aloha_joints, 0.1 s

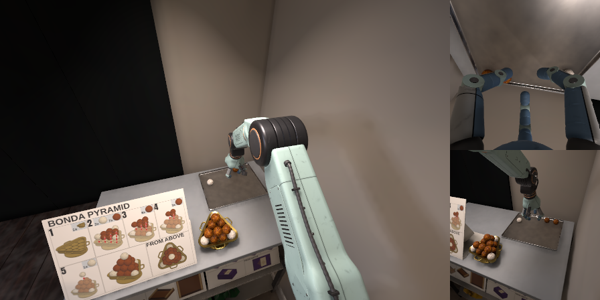R joints 15 43 79 2 36 -76, 628 -175 107, 26 -8 -96, 49 87 6, 46, tips 0 -31 146, 27 15 146, -27 16 146. Torso joints 291. Base. Camera 49 170 739, 72 -37 -59, -46 -89 0
[0.263, 0.745, 1.383, 0.031, 0.621, -1.334, 0.33, 0.000, -0.031, 0.146, 0.027, 0.015, 0.146, -0.027, 0.016, 0.146, 0.291, 0.000, 0.000, 0.000]

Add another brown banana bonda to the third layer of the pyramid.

[0.294, 0.857, 1.218, 0.045, 0.621, -1.364, 0.33, 0.000, -0.032, 0.146, 0.027, 0.015, 0.146, -0.027, 0.016, 0.146, 0.291, 0.000, 0.000, 0.000]
